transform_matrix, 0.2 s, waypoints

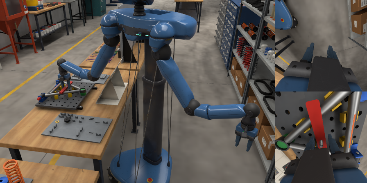R 224 -699 99, 0 0 -100, 54 -84 0, 47. L 37 745 172, 0 1 -100, 0 100 1, 47. Base. Camera 1098 996 1028, -63 -61 -48, -68 73 -2
right matrix: 0.841 0.541 -0.002 0.224 0.541 -0.841 0.000 -0.699 -0.002 -0.001 -1.000 0.099; gripper: 0.047
left matrix: -1.000 0.004 -0.003 0.037 0.004 1.000 0.014 0.745 0.003 0.014 -1.000 0.172; gripper: 0.047
base: 0.000 0.000 0.000

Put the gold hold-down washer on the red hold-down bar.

right matrix: 0.841 0.541 -0.001 0.224 0.541 -0.841 -0.001 -0.699 -0.002 0.000 -1.000 0.103
left matrix: -1.000 0.004 -0.002 0.038 0.004 1.000 0.002 0.745 0.002 0.002 -1.000 0.173
